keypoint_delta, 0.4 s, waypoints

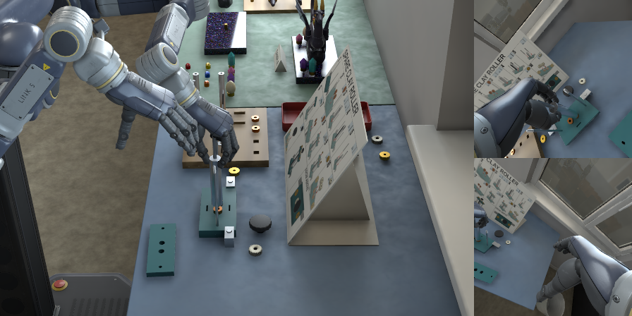R -155 713 1100, 0 100 0, 100 0 -1, 96, tips 15 -12 123, 21 106 124, 4 106 125, -13 107 122, -28 104 102. L -73 939 1376, 1 100 2, -96 1 27, 17, tips 15 -31 124, 23 -62 125, 6 -62 126, -10 -43 56, -22 -42 51. Base. Camera 1100, -2 56 83, 100 3 0

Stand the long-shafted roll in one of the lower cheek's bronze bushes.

R499500500501499501501499501 L500506500514500496486500504t502472489i498513495m499515493r501501500l500500500 B500500500
